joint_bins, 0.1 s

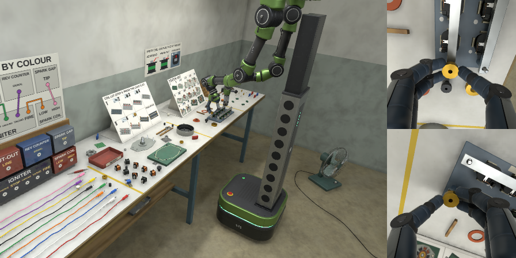R joints -27 -3 77 -48 -77 -81, 430 -147 66, 5 -10 -99, -52 85 -11, 17, tips 0 -20 146, 12 15 146, -12 14 145. L joints -18 11 62 13 -110 19, 421 84 65, 2 -2 -100, -100 -1 -2, 17, tips 0 17 145, 12 -17 145, -12 -16 146. Torso joints 844. Base. Camera -472 1907 914, 44 -78 -45, -84 -53 9

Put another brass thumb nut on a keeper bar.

129 133 123 132 116 141 5 128 128 128 128 128 128 128 129 128 121 127 129 103 131 90 3 128 128 128 128 127 129 128 128 128 128 128 128 128
